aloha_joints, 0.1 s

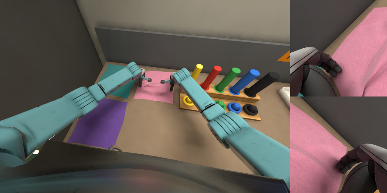R joints 45 4 -41 57 4 -58 40, 608 -95 821, 0 0 -100, 100 -3 0, 62, tips 15 8 124, 21 85 125, 4 85 125. L joints 49 9 -53 56 16 -53 41, 614 110 819, 0 0 -100, -100 3 0, 63, tips 15 -8 124, 21 -85 125, 4 -85 126. Torso joints 370. Base. Head 9 57. Camera 117 10 1413, 53 8 -84, 15 -99 0
[0.863, 0.163, -0.919, 0.972, 0.276, -0.931, 0.724, 0.65, 0.015, -0.008, 0.124, 0.021, -0.085, 0.125, 0.004, -0.085, 0.126, 0.778, 0.062, -0.724, 0.995, 0.077, -1.004, 0.706, 0.65, 0.015, 0.008, 0.124, 0.021, 0.085, 0.125, 0.004, 0.085, 0.125, 0.370, 0.000, 0.000, 0.000, 0.149, 1.001]

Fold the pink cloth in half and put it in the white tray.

[0.863, 0.160, -0.919, 0.963, 0.275, -0.924, 0.724, 0.65, 0.015, -0.008, 0.124, 0.021, -0.086, 0.126, 0.004, -0.085, 0.126, 0.778, 0.060, -0.724, 0.986, 0.076, -0.997, 0.706, 0.65, 0.015, 0.008, 0.124, 0.021, 0.085, 0.126, 0.004, 0.086, 0.126, 0.370, 0.000, 0.000, 0.000, 0.147, 1.001]
